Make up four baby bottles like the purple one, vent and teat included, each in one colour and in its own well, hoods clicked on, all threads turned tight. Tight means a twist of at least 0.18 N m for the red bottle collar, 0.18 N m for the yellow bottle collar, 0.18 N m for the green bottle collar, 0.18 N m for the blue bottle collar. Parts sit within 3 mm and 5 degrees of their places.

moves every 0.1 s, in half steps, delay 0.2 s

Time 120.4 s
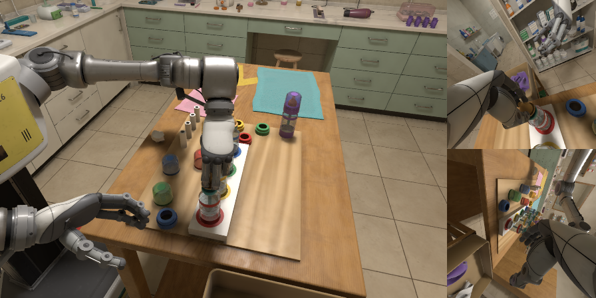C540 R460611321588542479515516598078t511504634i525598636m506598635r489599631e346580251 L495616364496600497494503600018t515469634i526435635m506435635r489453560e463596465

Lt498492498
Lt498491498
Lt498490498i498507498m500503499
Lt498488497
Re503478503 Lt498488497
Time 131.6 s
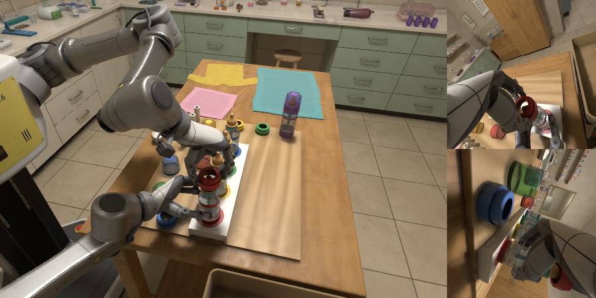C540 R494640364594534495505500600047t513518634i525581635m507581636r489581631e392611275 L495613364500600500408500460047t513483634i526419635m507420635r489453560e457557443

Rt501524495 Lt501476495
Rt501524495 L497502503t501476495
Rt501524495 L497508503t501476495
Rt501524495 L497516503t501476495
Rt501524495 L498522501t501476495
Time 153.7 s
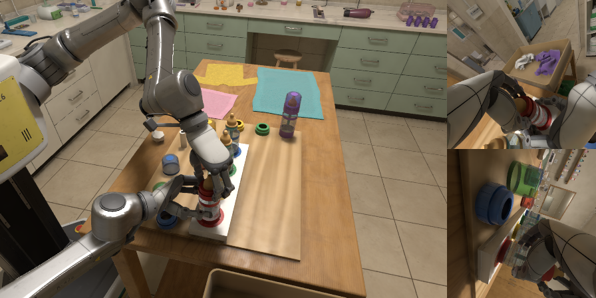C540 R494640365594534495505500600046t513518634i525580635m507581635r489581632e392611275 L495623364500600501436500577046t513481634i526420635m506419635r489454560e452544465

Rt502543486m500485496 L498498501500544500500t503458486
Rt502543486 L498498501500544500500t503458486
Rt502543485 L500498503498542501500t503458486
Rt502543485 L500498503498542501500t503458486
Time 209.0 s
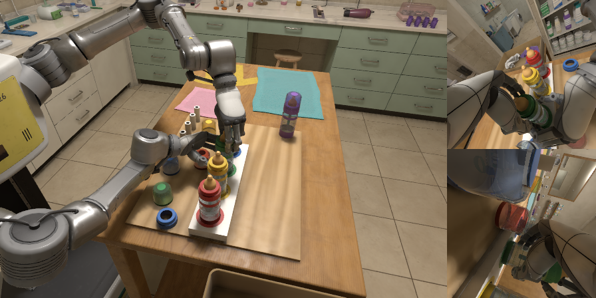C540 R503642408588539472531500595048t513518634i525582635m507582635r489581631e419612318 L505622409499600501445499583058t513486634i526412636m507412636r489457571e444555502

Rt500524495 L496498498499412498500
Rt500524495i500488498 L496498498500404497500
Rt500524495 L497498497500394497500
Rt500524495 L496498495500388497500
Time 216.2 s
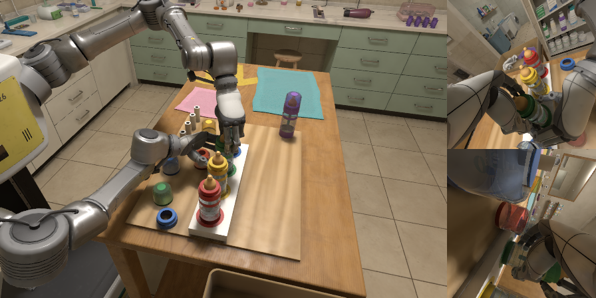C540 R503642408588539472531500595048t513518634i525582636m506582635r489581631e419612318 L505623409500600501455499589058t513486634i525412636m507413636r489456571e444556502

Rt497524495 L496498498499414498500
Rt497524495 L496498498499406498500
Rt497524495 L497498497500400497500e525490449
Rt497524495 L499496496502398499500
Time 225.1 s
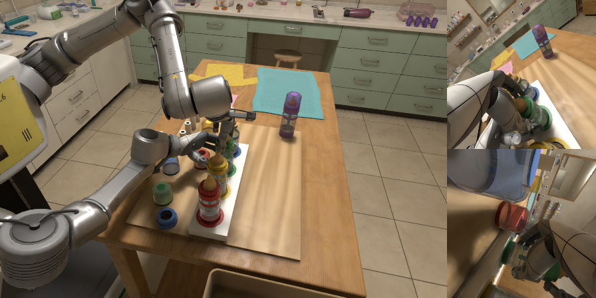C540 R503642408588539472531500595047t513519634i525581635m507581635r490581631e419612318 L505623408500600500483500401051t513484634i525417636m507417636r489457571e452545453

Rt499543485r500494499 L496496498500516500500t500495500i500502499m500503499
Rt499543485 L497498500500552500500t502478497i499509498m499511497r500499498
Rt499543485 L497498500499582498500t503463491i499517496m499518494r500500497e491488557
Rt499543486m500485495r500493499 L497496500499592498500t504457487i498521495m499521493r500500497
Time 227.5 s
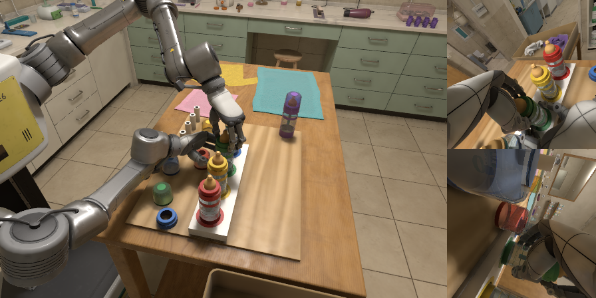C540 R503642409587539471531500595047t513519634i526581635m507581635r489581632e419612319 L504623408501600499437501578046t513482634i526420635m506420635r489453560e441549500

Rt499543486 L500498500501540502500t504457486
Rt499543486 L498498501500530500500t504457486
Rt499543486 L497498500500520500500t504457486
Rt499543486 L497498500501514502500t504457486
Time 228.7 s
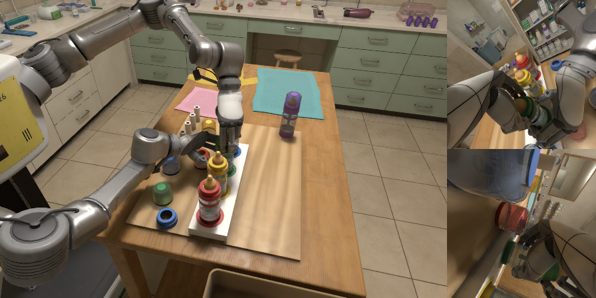C540 R503642409587539471531500595047t513519634i526582635m507581635r489581632e419612319 L504624408501600499492501600046t513482634i526420635m506420635r489453560e447558498

Rt499543486r500492498 L498498501500516500500t504457486
Rt499543486 L497498500500514500500t504457486
Rt499543486 L498498501501514502500t504457486
Rt499543486 L498498501501516502500t504457486
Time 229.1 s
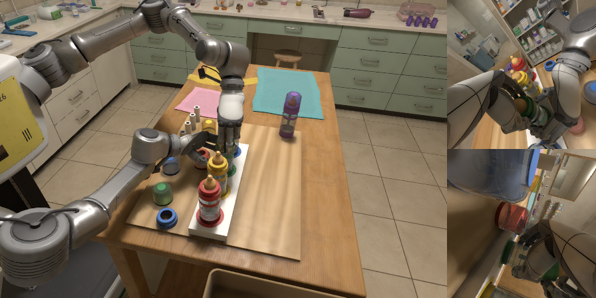C540 R503642409587539471531501595047t513519634i526581635m507581635r489581632e419612319 L504623408501600499503501600046t513482634i526420635m506420636r489453560e449561497

Rt499543486 L500498500502516499500t504457486
Rt499543486 L497498500502516499500t504457486e513508481
R497498500500500500500t499543486 L497498500500496500500t504457486
Rt499543486 L497498500t504457486
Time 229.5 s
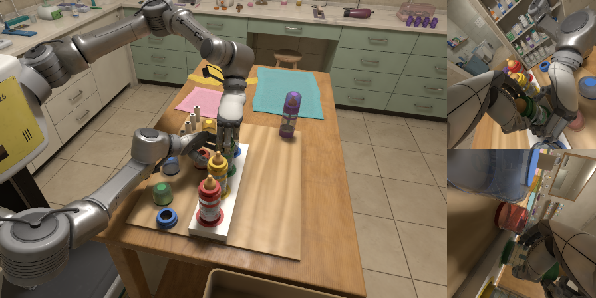C540 R503642409587539471531501595046t513519634i525582635m507581635r489581632e419612319 L504624408501600499514501599046t513482634i526420635m506420636r489453560e450562495

Rt499543486r500493498 Lt504457486
Rt499543486 Lt503457486m500521493
Rt499543486 Lt503457486
Rt499543486 L497498500500504500500t503460487i497522494m500520493
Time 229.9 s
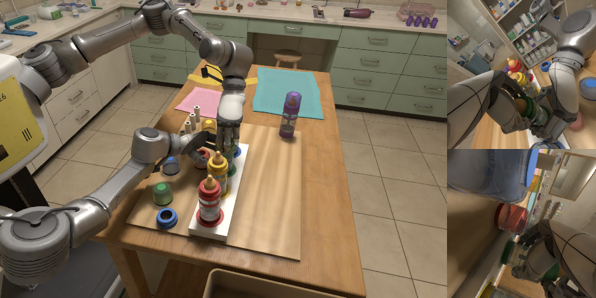C540 R503642409587540471532501595047t513519634i525581635m507581635r489581631e419611319 L504624408501600499509501600046t513482634i526420635m506420635r489453560e449562496

Rt499543486 L497498500500512500500t503457486i497523494m500521493
Rt499543486 L499498498500518500500t503457486
Rt499543486 L499498498501520502500t503457486
Rt499542486 L496498498501520502500t503457486
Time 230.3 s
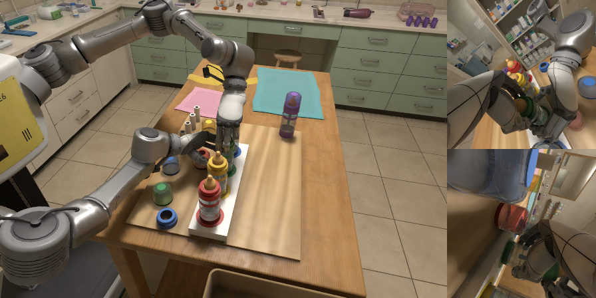C540 R503642409587540470532501595046t513519634i525582635m507581635r489581631e419611319 L504624408500600499518501598046t513482634i525420635m507420636r489453560e450563495

Rt499542486 L496498498t503457486
Rt499542486 L497498500502506499500t503457486
Rt499542486 Lt503457486
Rt499542486 Lt503457486
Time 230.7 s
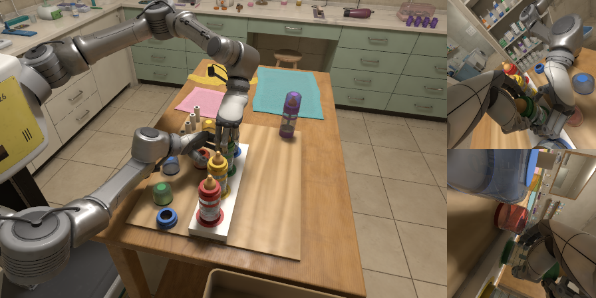C540 R504642409587540470533501595046t514519634i525582636m507581635r489581631e419612319 L504624408500600499524501597046t513482634i525420635m507420636r489453560e452564493

Rt499528493i498484497m500490497r500496499 Lt501471493i498516497m500514496
R496498498502498499500t499507499i500496499m500497499r500499500 L497498500500504500500t500493499i500504499m500504499
Rt500499500i500501500m500501500r500501500 L497498500500506500500t500501500i500499500m500499500
L497498500500504500500
R496498498499496498500t500499500r500501500 L497498500500500500500t500501500
Ri500501500m500501500r500501500 Li500499500m500499500
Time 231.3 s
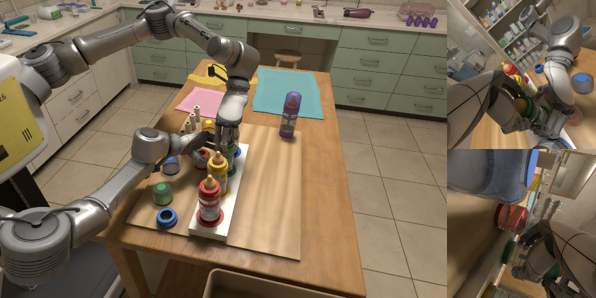C540 R504642408587540470533500595050t513518634i525584636m506583636r489582632e419612319 L504623408500600499525501597050t513484634i526418636m507418636r489453560e452564493

R490494501t500497500i500503500m500503500r500504500 L496492498t500503500i500497500m500497500
R470484508t499493500i500507500m500507500r500507500 L497474497t499506500i500493500m500493500r500502504
R448474510500500500500t499491500i500509500m500511499r500509500 L496450495502498499500t499507500i500490500m500490500r500503507
R429464497t499491500i500510500m500511500r500510500 L489426491502492499500t499507500i500489500m500490500r500503507e492468494
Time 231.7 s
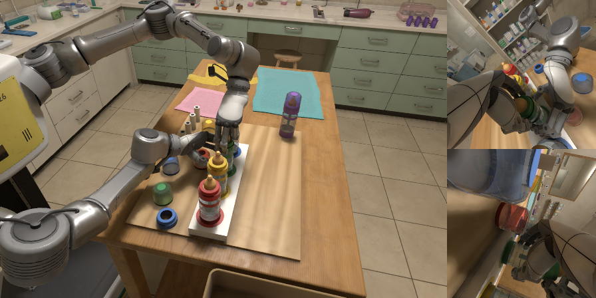C540 R501641409587539471531500595056t513515634i525587636m507587636r489586632e419612318 L504622408500600499525501597056t512486634i526414636m507415636r489454561e452564493

R425460475498498501500t499492500i500509500m500509500r500510500 L483418483500484500500t499506500i500491500m500491500r500501506e486458496
R436462441496496501500i500505500m500504500 L475436474500474500500i500496500m500495500r500500504
R451466415496496501500e470462413 L471462467500468500500r500500503
R458468405497496503500 L470482465500464500500i500501500r500500502
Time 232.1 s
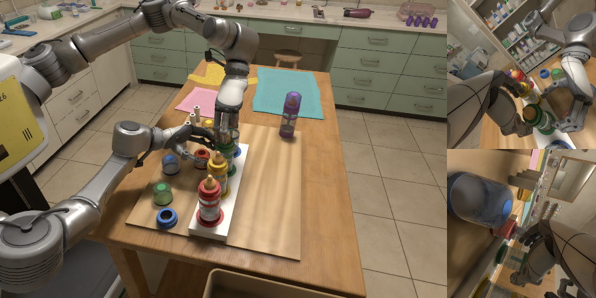C540 R488634406588539472530501595076t511505634i525598636m507598636r489597632e417607309 L502608406500600499516501599074t511494634i526403636m507404636r489456568e448555493

R458470405495496504500 L468492466500462500500
R455470404494496502500 L466496466500462500500
R455468404494496502500 L467496465500462500500
R456468403497496503500e430454412 L467496465499462498500e487464488
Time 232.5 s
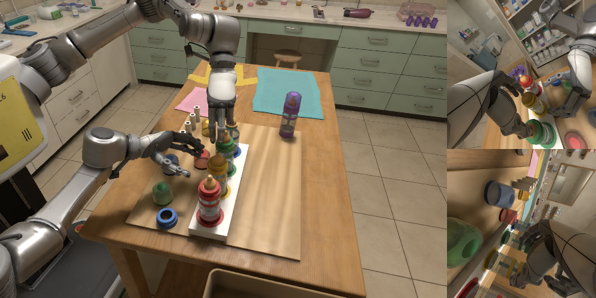C540 R479628387588540474526505596079t511504634i525598636m507598635r489599632e407599289 L496605399500600500489500599076t511495634i526403636m507403636r489456571e444549495

R458468405497496503500 L467500465499462498500e486462483
R458468405496496501500 L467506465500462500500e490466477
R458468405494496502500 L468514466500462500500e495470470
R458468405495496504500 L468518466500464500500
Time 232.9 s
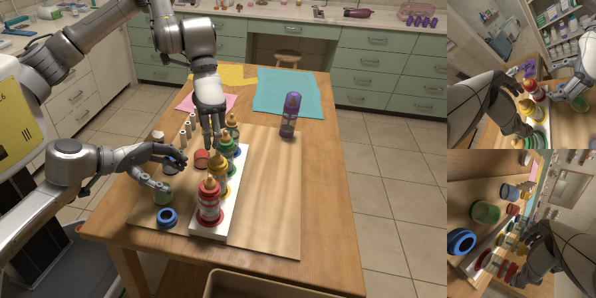C540 R469621365589540477522508597079t511504634i525598636m507598635r489599632e390590271 L489605391500600500458500591076t511495634i526404636m507403636r489456571e441541492

R458470405497496503500 L468518466500462500500
R458470405496496501500 L467520465500462500500
R458468405494496502500 L468520466497462500500
R456468406495496504500 L470518468497462500500
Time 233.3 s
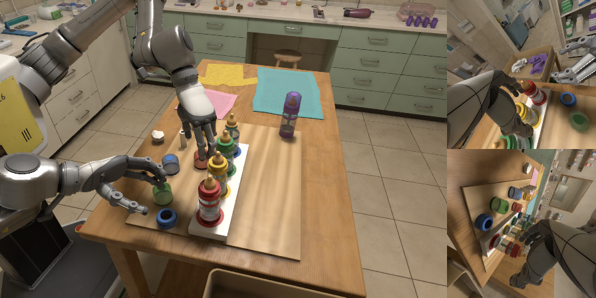C540 R460615345589541479518511598079t511504634i525598636m507598635r489599632e366580257 L483610383500600501435499576076t511495634i526404636m507403636r489456571e441536485

R466472408497496503500 L470518468500462500500
R488484410497496503500 L468520466500462500500
R516498420497498503500 L470520468500462500500e511490433
R535510449 L470522468500462500500e507488428
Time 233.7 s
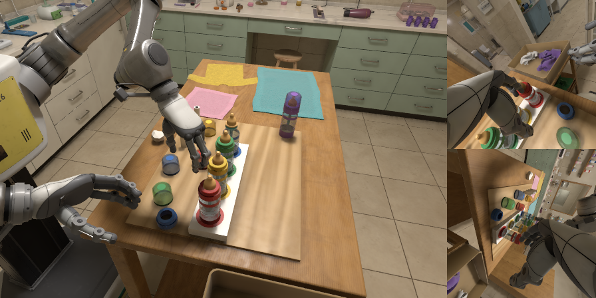C540 R453609325589542481514514598079t511504634i525598636m507598635r489599632e342570252 L476614376500600500417500555076t511495634i526404636m507403636r489456571e444535475

R537516479 L471526469500462500500e507494425
R523510496 L474540472500466500500e513506426
L476558478500472500500e520520428
L477582480500476500500e527538427
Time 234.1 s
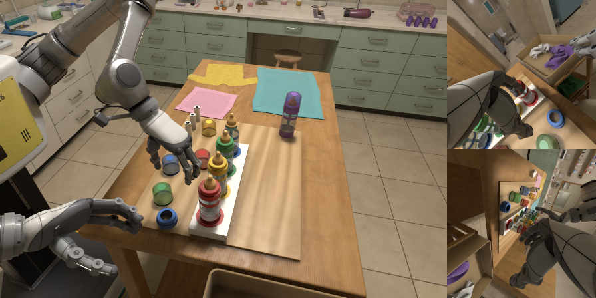C540 R460612317589542481514515598079t511504634i525598636m507598635r489599632e343570252 L471619370500600500406500533076t511495634i526404636m507403636r489456571e446534460

L480592483500478500500e528550428
L484578487500482500500
L488554492500488500500
L493526498500494500500
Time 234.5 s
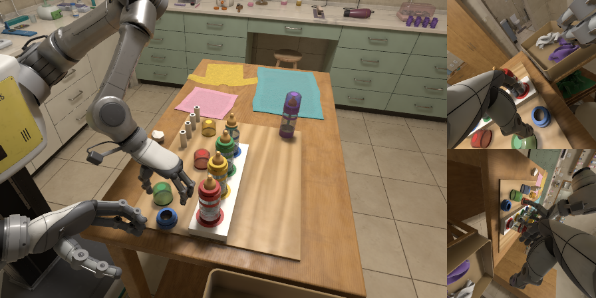C540 R460612317588542480514515598079t511504634i525598636m507598635r489599632e343570252 L467636365500600501401500516076t511495634i526404636m507403636r489456571e451542446

hold
hold
hold
hold
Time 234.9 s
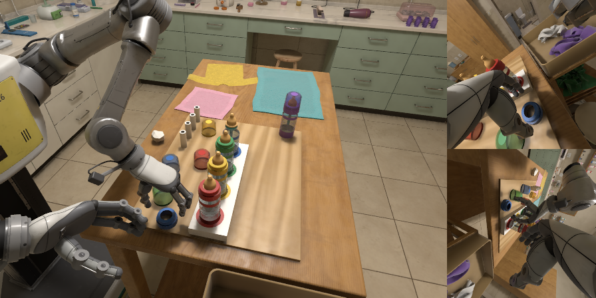C540 R460612317589542480514515598079t511504634i525598636m507598635r489599632e343570252 L466642364500600501401500512076t511495634i526404636m507403636r489456571e452545443

hold
R500500506 L500498503
hold
hold
L500500503
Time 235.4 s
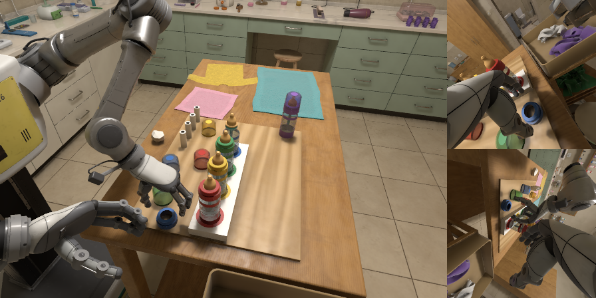C540 R460612318588542481514515598079t511504634i525598636m507598635r489599632e344570252 L466642364500600501401500512076t511495634i526404636m507403636r489456571e452545443

hold
Rt500502500i499501500m500499500 Li500499500
Rt501505500i499497500m500496500r500497500 L498510504t501497500i500503500m500504500
Rt501506500i500494499m500495500r500496500 L498526504t501496500i500504500m500505500
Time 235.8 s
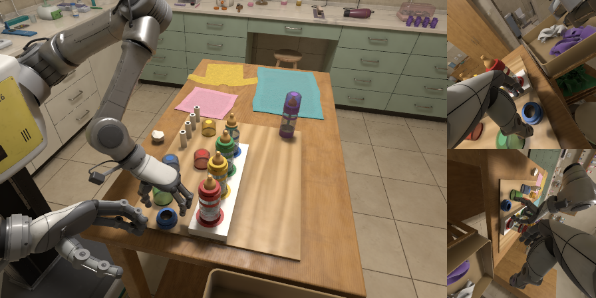C540 R460612318588542481514515598078t511504634i525599636m507598635r489599632e344570252 L466642364500600501401500512076t511495634i526403636m507403636r489456571e452545444

R500498503t501506500i500491499m500495500 L498536504497500500500
Rt501505500i500497500m500495500r500496500 L498536504t501496500i500504500m500505500e511528491
Rt500501500i500499500m500499500r500495500 L498530504t501496500i500504500m500505500
Rt500507500i500496500m500498500 L500520503t501496500i500504500m500505500
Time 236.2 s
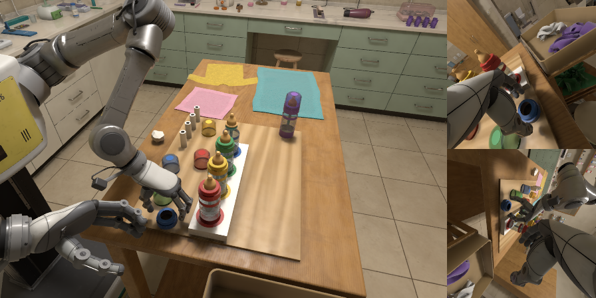C540 R460612318588542480514515598065t512510634i525591635m507592635r489595632e344570252 L466649364500600500401500512067t512491634i526408636m507408636r489456571e454550442

Rt500501500i500498500m500498500r500499500 L500512503t501496500i500504500m500506500
Rt500508500i500496500m500497500r500499500 Lt501496500i500505500m500506500
Rt500498500i500501500m500499500 Lt501496500i500505500m500506500
Lt501496500i500505500m500506500
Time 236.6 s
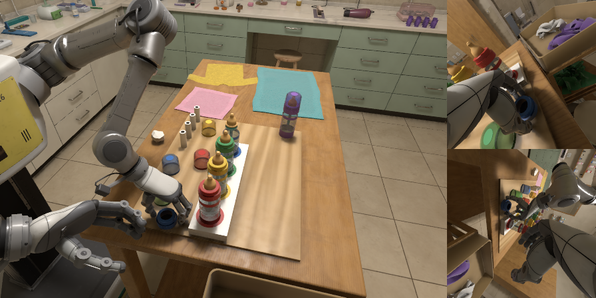C540 R460612318588542480514515598059t513514634i525589635m506590635r489591632e344570252 L466652364500600500401500512056t513486634i526413636m507416636r489456571e455552442

Lt501496500i500505500m500506500
Lt500501500i500506500m500501499
Li500506500
Lt500496500i500501500m500503499
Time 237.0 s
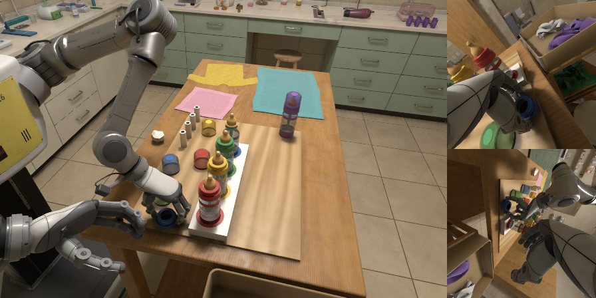C540 R460612318588542480514515598061t512513634i525590635m506590635r489591632e344570252 L466652364500600500401500512051t513485634i526419636m507419636r489456571e455552442

L500480506500498500500t501485499i499504499m500508499r500500498
L503456510500496500500t502476496i499507498m500512497r500500497
R503500521 L510430521500494500500t502474495i499511497m500513496r500500497e481452527
R511506546499500498500 L516414531500490500500t502475496r500500497e474442538
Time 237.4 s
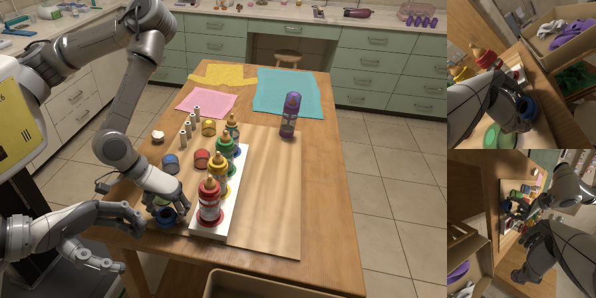C540 R460612318588542481514515598061t512513634i525590635m506590635r489591632e344570252 L467648365500600500401500510048t513484634i525420636m507420636r489456569e454549443

R520510572 L524406540500486500500t502475496i499512498m499514496r500500497e473442545
R526516591 L529408546500484500500t502475495r500500497e471448549
R529518601e605530531 L533414554500480500500t502475495r500500497
R529518604499498498500 L537424561503478500500t502475495m500514496r500499497
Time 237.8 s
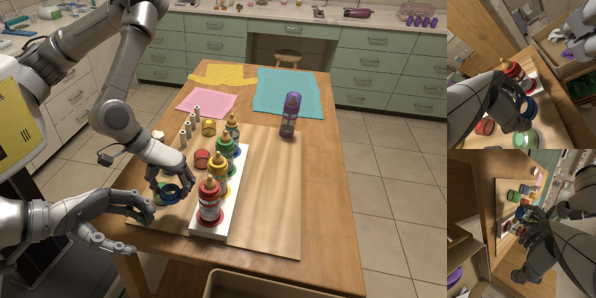C540 R464615331589542480514516598061t512513634i525590635m506590635r489591632e358575255 L472629373500600499400500501047t513484634i526420635m506421636r489456566e448537454

R529516604 L540428565503476500500t502475495r500499497
R528516603499500498500 L543432568500474500500t502475495r500499497
R528516603499500498500 L545440574500472500500t502475495r500499498
R527518606 L549448579502470499500t502475495e483486541
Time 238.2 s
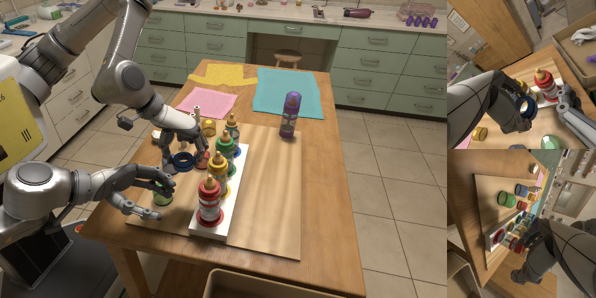C540 R472619355589541480515516598061t512513634i525590635m506590635r489591632e380582264 L482612388500600499402499481047t513484634i526420635m507421636r489455562e442530466

R529518604499498498500 L552456582502468499500t502475495r500498499e483490536
R528518600 L552462582502470499500t502475495e487496535
R526518601 L553472583502468499500t502475495
R526516601499500498500e571520586 L555486585502466499500t502475495
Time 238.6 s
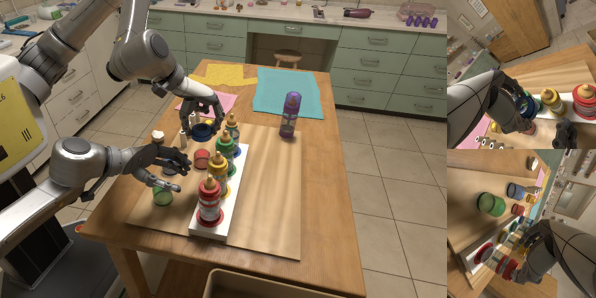C540 R478623375589541480514517598061t512513634i525590635m506590635r489591632e400587280 L492604403500600499407499462047t513484634i526420635m507421636r489453560e438528476

R528518600e564514590 L554498588503466500500t502475495
R529518601499498498500 L554500588502468499500t502475495
R528518600 L548512577502470499500t502475495
R528516600 L539528561502476499500t502475495
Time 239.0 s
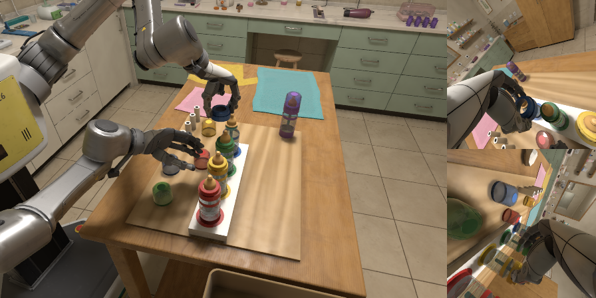C540 R484627397589540480514518597061t512513634i525590635m506590635r489591632e414591300 L504603422499600499420499441047t513484634i526420635m507421636r489453560e438531483

R528516597499498498500 L521544537502486499500t502475495e516520497
R528518597 L506548513502494499500t502475495
R527516596 L497534500t502475495
R527516596e519514602 Lt502475495
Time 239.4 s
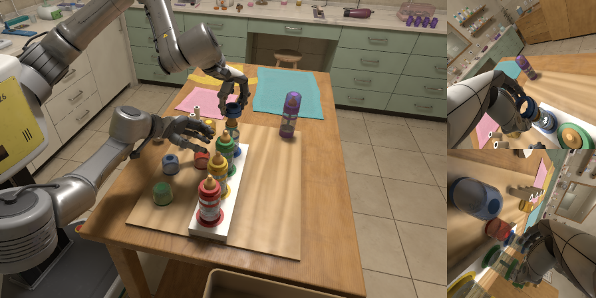C540 R491632419590539479514519597061t512513634i525590635m506590635r489591632e422595321 L510611431499600500427499431047t513484634i526420635m507421636r489453560e440534484

R533516566 Lt502475495
R539518527 Lt502475495
R543518495 L497498497t502475495
R541516486 Lt502475495
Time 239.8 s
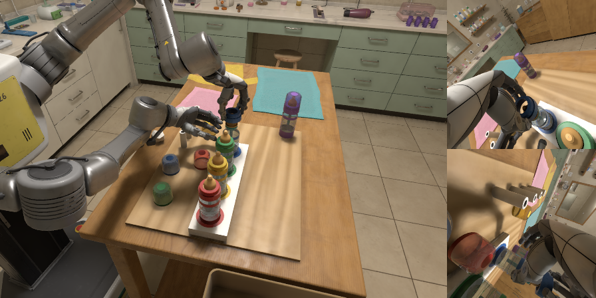C540 R498636434590539479514519597061t512513634i525590635m506590635r489591632e425598337 L510613431500600500427500431047t513484634i526420635m507421636r489453560e441535484

R538514486499500498500 Lt502475495
R533512490 Lt502475495
R523508493 Lt502475495
Lt502475495
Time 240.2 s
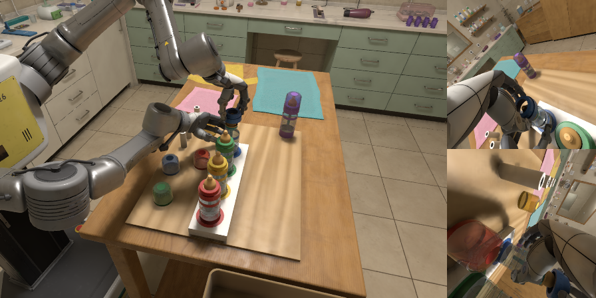C540 R507639431590539479514520597061t512512634i525590635m506590635r489591632e424600339 L510613431500600500427500431047t513484634i526420635m507421636r489453560e441535484

Lt502475495
Lt502475495
Lt502475495
Lt502475495
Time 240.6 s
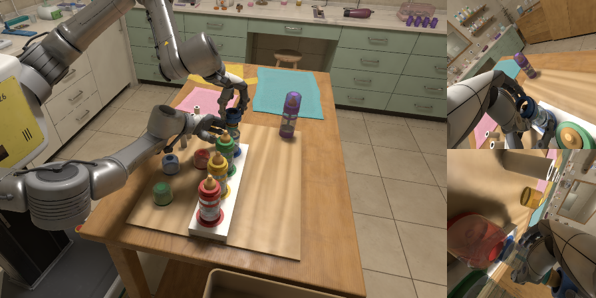C540 R508640431590539479514520597061t512512634i525590635m506590635r489591632e424601339 L510613431500600500427500431047t513484634i526420635m507421636r489453560e441535484

R496498498 L496498498t502475495
R495496497 L496496495t502475495
R496496495 L496496495t502475495
Lt502475495
Lt502475495
Lt502475495m500514495
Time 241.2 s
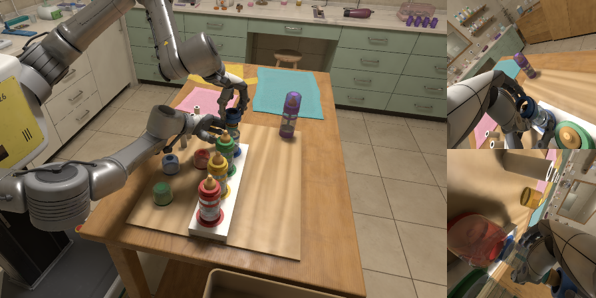C540 R508640430590539479514520597061t512512634i525590635m506590635r489591632e424601338 L510613430500600500427500431047t513484634i526420635m507421636r489453560e441535483

Rt500503500i500497500m500498500r500498500 Lt502475495
R497498500503500500500t501505500i500495500m500495500r500495500 Lt502475495
Ri500495500 Lt502475495
Rt500500501i500495500m500495500r499495500 Lt502475495
R496498498499500498500t500499500i500495500m500495500r499495500 Lt502475495
